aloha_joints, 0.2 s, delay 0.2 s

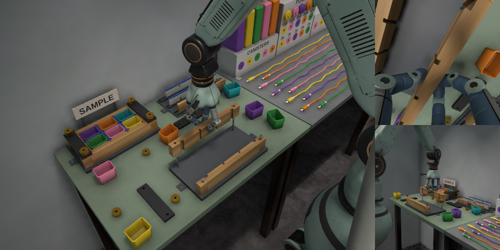R joints -11 21 115 -3 36 15, 409 80 889, -1 0 -100, 100 -3 -1, 10, tips 0 -25 146, 6 4 144, -4 5 145. Torso joints 251. Base. Camera -93 534 1496, 59 -46 -67, -65 -76 -5
[-0.186, 0.364, 2.005, -0.050, 0.627, 0.258, 0.07, 0.000, -0.025, 0.146, 0.006, 0.004, 0.144, -0.004, 0.005, 0.145, 0.251, 0.000, 0.000, 0.000]

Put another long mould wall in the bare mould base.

[-0.186, 0.381, 2.009, -0.052, 0.606, 0.264, 0.18, 0.000, 0.004, 0.129, -0.023, -0.014, 0.115, 0.027, -0.016, 0.113, 0.251, 0.000, 0.000, 0.000]
